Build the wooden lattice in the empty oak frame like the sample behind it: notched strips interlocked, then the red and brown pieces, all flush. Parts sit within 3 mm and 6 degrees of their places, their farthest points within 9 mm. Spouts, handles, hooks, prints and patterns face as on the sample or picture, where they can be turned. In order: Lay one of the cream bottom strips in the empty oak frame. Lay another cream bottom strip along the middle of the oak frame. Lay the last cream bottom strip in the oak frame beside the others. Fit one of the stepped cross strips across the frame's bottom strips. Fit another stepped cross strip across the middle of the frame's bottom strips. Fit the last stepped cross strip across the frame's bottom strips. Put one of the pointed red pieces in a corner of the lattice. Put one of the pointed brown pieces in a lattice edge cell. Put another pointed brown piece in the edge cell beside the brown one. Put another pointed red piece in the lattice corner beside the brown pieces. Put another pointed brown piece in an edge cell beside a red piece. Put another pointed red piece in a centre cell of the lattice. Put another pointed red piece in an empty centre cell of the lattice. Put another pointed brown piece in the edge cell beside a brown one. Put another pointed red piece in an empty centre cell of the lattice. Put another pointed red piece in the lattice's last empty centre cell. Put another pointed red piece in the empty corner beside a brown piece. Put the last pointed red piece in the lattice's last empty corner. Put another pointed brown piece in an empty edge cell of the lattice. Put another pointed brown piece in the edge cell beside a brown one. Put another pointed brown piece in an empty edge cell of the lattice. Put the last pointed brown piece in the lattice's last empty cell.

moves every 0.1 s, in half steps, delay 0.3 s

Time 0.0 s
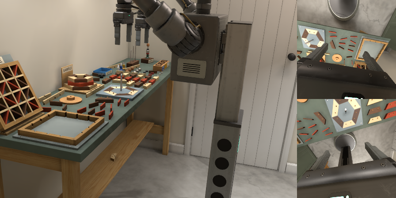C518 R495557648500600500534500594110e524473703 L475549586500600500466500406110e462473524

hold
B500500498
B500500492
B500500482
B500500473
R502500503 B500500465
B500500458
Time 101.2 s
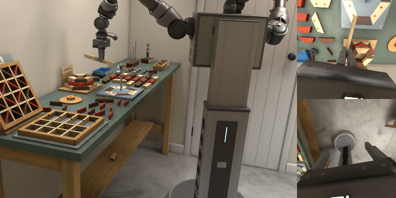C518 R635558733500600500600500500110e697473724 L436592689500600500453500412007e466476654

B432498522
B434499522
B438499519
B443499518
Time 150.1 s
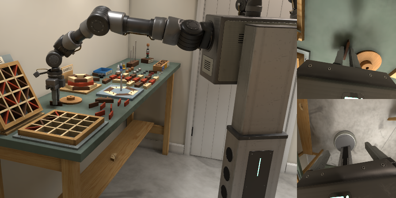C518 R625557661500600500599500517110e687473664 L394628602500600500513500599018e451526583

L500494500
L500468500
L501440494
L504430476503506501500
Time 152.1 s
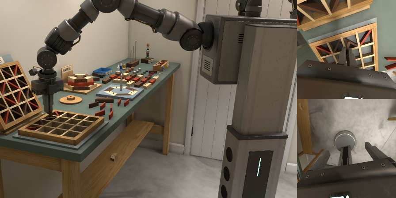C518 R625557661500600500599500517110e687473664 L405614535496600506575499566006e460502544

L509512444501516502500
L507518462500506500500
L505522478
L501520490
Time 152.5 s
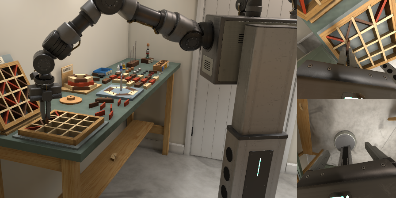C518 R625557661500600500599500517110e687473664 L408614518496600507588500548006e462505536

L501510497
L502504499500500500500
hold
hold
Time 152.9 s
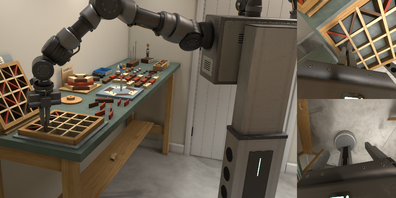C518 R625557661500600500599500517110e687473664 L409618514496600507588500547006e462509533

hold
hold
hold
hold
L500504500
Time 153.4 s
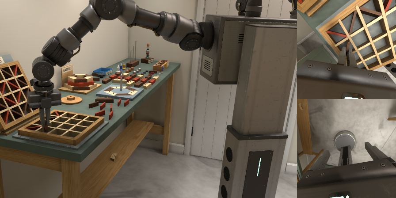C518 R625557661500600500599500517110e687473664 L409618514496600508588500547006e462510533

L502508499
L502510496
L503508493
L502508496496500498500
L500508500492500495500
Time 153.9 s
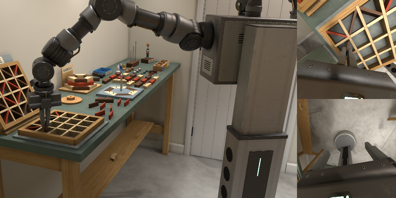C518 R626557661500600500599500517110e687473664 L409619514496600508588500547006e461510533

L500510500491500497500
L498512501493500497500
L501514502496500498500
L500514500
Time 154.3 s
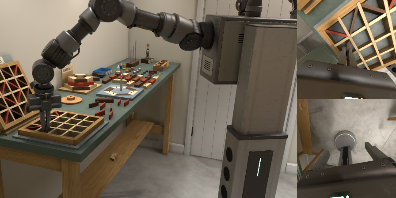C518 R626557661500600500599500517110e687473664 L409621513498600505588500547006e460512534

L500514500497500499500
L500516500
L501516502499500498500
L501516502
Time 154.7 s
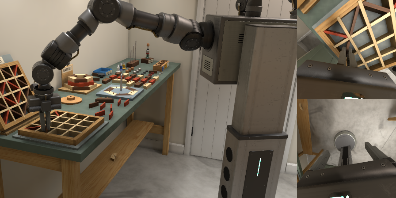C518 R626557661500600500599500517110e687473664 L409623513499600502588500547006e459513536

L500514500
L500508500
hold
hold
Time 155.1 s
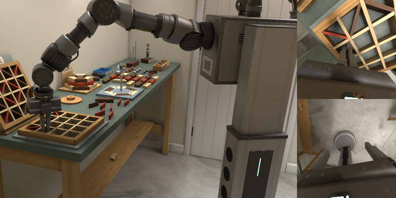C518 R626557661500600500599500517110e687473664 L409625513500600500588500547006e458515537

L499502498
hold
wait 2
L500500500
hold
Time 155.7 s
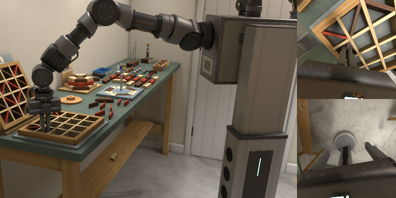C518 R626557661500600500599500517110e687473664 L409625513500600501588500547006e458515537

hold
hold
L500500500500500500510
L500500500500500500509
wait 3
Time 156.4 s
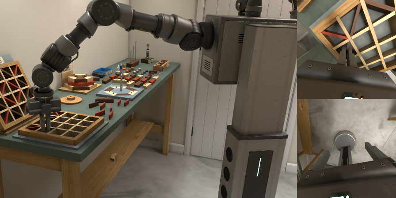C518 R625557661500600500599500517110e687473664 L409625513500600501588500547006e458515537

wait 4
L500484500
L502458503
L513450516500486500500
L528460536500464500503
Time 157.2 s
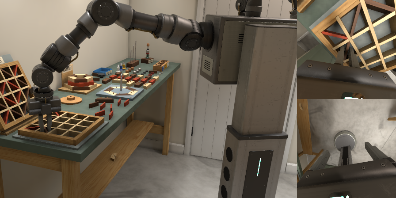C518 R625557661500600500599500517110e687473664 L409625513500600501588500547015e458515537

L542478558500442500500
L553490575500428500500
L559498584500422500500
L560500582502420499500
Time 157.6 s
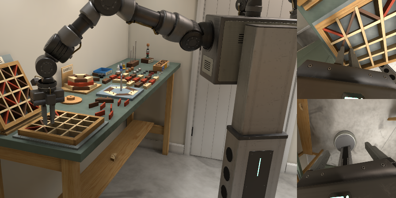C518 R626557661500600500599500517110e687473664 L413617518500600501580500561015e460506538

L560500582502418499500
L560500582501418497500
L560500582499418498500
L559500584500418500500
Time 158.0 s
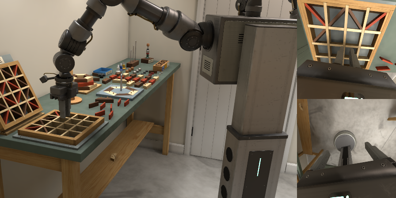C518 R625557661500600500599500517110e687473664 L424617535499600500536500593018e465496539

L559500584502418499500
L560500585502418499500
L557500577500418500500
L551502572500418500500
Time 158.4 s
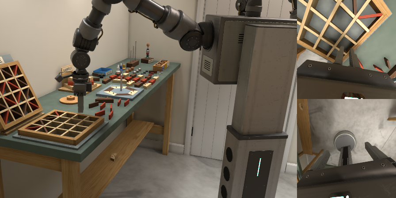C518 R625557661500600500599500517110e687473664 L436616552499600500479500598018e467493537

L542506558502432499500
L533510548502452499500
L522516531500474500500
L514520517
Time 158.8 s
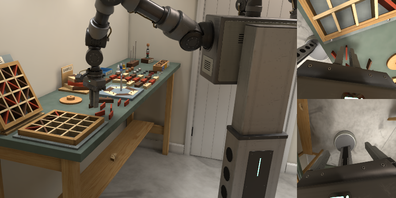C518 R626557661500600500599500517110e687473664 L447617567499600500430500571018e466494538

L507518507
L502510503
hold
hold
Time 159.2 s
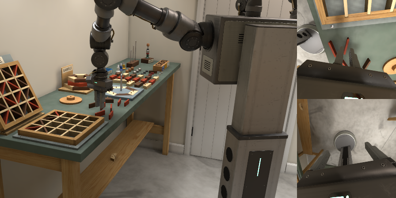C518 R625557661500600500599500517110e687473664 L451620573499600500419500559018e463498540

L500500500
L500506500
L500514500
L500524500
L500530500
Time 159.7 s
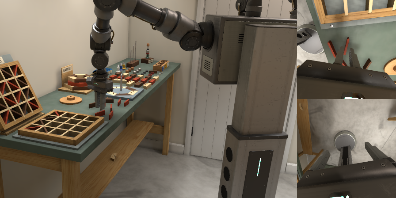C518 R626557661500600500599500517110e687473664 L451621573499600500419500559018e462499541

L500528500
L500520500500502500482
hold
L502502499500500500500
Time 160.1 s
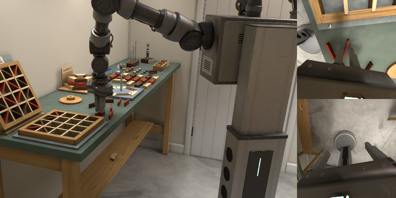C518 R625557661500600500599500517110e687473664 L451626573500600500419500559018e461502542

hold
hold
hold
hold
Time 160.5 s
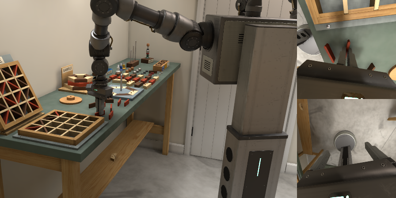C518 R625557661500600500599500517110e687473664 L451628573500600500420500560006e460504543

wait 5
L500494500
L500468500
L498440497500502500500
L487432484500518500500
L475442469500536500500e533454474
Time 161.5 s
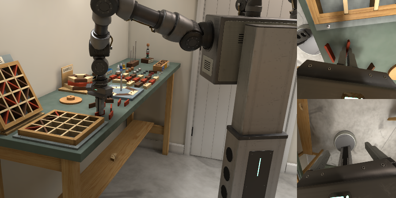C518 R625557661500600500599500517110e687473664 L451627573500600500420500559006e460504543

L460464452501558502500
L450486442500574504500
L445498433500584504500
L441500431500586504500
